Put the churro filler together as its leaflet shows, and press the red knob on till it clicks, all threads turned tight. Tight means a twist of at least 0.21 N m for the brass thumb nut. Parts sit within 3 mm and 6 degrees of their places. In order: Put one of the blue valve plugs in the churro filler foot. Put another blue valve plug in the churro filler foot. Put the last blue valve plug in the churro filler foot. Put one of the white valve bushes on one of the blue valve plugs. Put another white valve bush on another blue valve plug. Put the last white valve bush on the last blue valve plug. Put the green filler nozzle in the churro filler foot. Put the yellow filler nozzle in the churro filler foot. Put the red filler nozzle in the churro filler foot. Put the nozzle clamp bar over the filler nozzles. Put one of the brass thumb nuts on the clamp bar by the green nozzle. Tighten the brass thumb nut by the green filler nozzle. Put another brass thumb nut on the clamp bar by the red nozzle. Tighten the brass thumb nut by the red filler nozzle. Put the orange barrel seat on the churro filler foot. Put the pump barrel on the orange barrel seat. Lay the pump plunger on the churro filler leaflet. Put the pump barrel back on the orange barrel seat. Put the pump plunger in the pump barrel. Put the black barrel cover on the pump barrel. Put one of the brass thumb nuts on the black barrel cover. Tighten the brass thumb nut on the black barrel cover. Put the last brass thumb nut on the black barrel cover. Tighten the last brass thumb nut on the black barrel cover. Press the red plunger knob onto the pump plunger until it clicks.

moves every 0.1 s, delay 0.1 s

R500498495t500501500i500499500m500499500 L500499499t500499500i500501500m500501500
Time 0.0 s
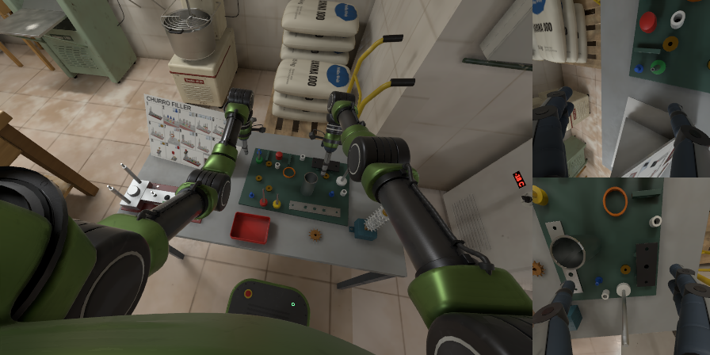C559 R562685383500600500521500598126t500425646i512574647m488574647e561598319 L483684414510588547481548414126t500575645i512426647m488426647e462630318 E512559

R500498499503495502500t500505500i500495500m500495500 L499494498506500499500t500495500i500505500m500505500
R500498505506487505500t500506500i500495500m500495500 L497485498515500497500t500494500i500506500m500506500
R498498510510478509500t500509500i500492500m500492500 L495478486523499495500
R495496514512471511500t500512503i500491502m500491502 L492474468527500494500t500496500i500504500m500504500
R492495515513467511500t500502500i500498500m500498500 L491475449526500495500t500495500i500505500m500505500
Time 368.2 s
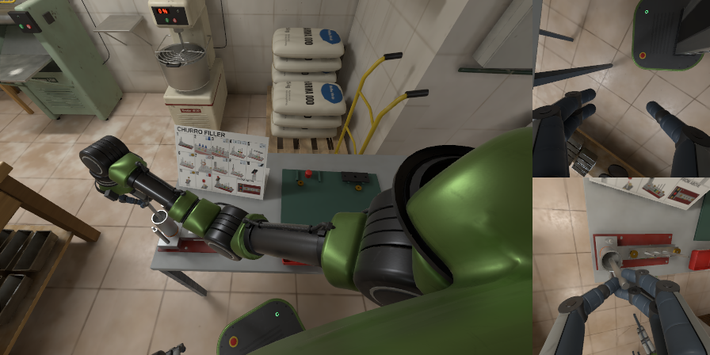C554 R403655339522597505597477505000t500491644i512509646m488497641e481625301 L440709232489596525538527411070t500544645i512457647m488457647e472628157 E472554

R502523500
R503526500
R503527500 L501500500
R503527500
R503527499
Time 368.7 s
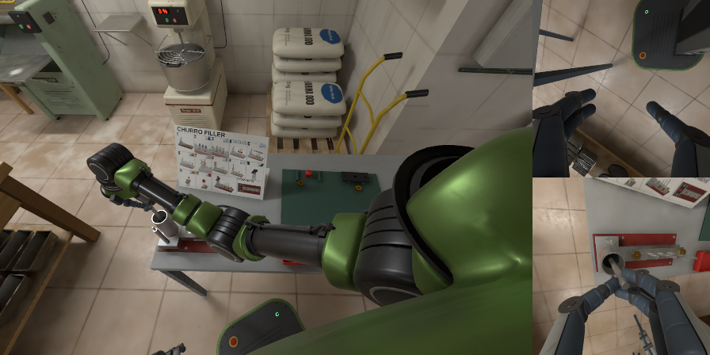C554 R403662339523597505597477504000t500491644i512509646m488497641e482626300 L440709232489596525538527411070t500544645i512457647m488457647e472628157 E472554

R502527499i500472483
R502525499
R502522500
R503518500
R503515500
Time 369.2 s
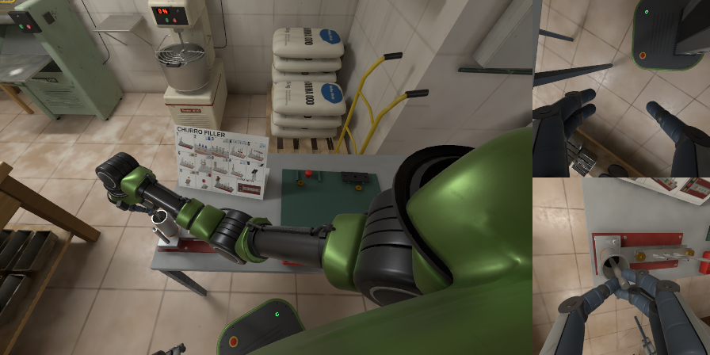C554 R403670339523597505597477505000t500491644i512509646m488497641e483628299 L440709232489596525538527411070t500544645i512457647m488457647e472628157 E472554

R503513500
R503512499
R503510499
hold
hold
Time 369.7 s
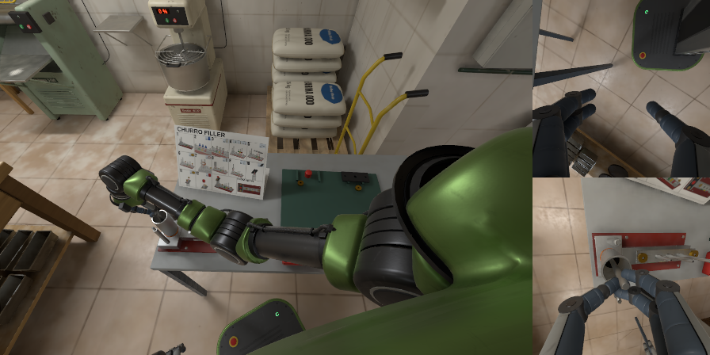C554 R403672339522597505597478504000t500491643i512509646m488497641e484628299 L440709232489596525538527411070t500544645i512457647m488457647e472628157 E472554

hold
R503506499
R502504499t500515494i500472482
R502501499
R501500499t500511496i500478488m500494497
R501500499t500504499i500492497m500498499
Rt500499500i500501500m500501500
Rt500498500i500502500m500502500
R502500499t500497500i500502500m500503500
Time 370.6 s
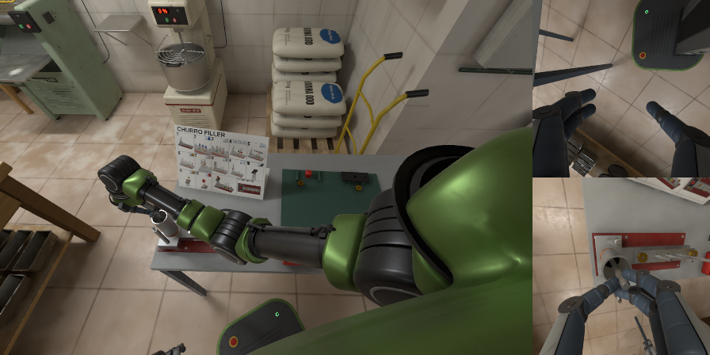C554 R403672339523597505597477505000t500490644i512510646m488498642e484628299 L440709232489596525538527411070t500544645i512457647m488457647e472628156 E472554

Rt500496500i500503500m500504500
Rt500491501i500510500m500517503
Ri500511500m500518504
Rt500494501i500507500m500515504
Ri500502500m500509502
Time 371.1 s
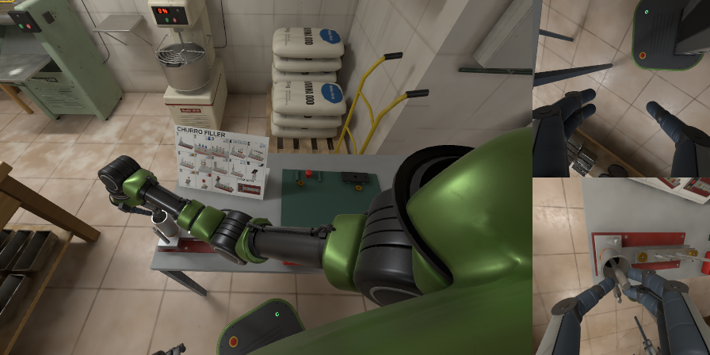C554 R403672339523597505597477505017t500481645i512519646m488511644e484628299 L440709232490596525538527411070t500544645i512457647m488457647e472628156 E472554

hold
Rt500499500
Rm500502500
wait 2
R502494499
R502488499
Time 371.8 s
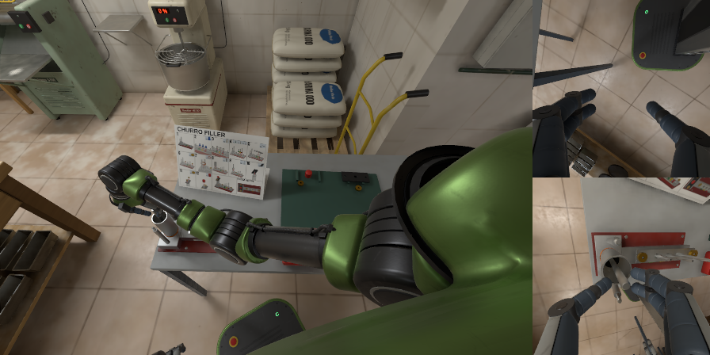C554 R403672339523597505597477505026t500478645i512521646m488521646e484628299 L440709232490596525538527411070t500544645i512457647m488457647e472628156 E472554

R502478500
R505469502500501500500
R519466509500504500500
R537467518499507500500t500499500i500501500m500501500
R557476526499510500500
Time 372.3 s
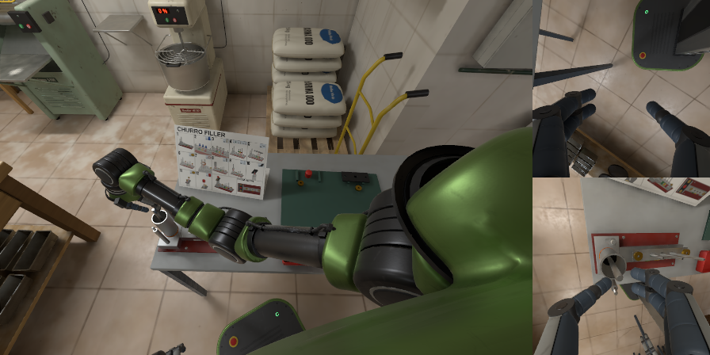C554 R405664339523597504597477503026t500478645i512521646m488521646e484627300 L440709232490596525538527411070t500544645i512457647m488457647e472628156 E472554

R569486532499513500500t500497500i500503500m500503500
R576496535499515500500t500497500
R578502537498516500500t500495500i500504500m500504500
R579506537498517499500
R579508536498517499500t500496500i500504500m500504500
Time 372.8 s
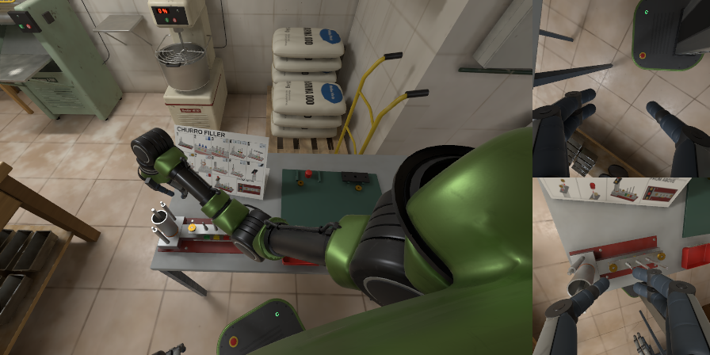C554 R429659351522597499597478487033t500474645i512524647m488524646e497636303 L440709232490596525538527411070t500544645i512457647m488457647e472628156 E472554

R578510535498518499500t500497500i500504500m500504500
R579511534499519500500t500496500i500504500m500504500
R579512534499520500500t500496500i500504500m500504500
R579513533499520500500t500496500i500504500m500504500
R579513532499520500500t500496500i500504500m500504500
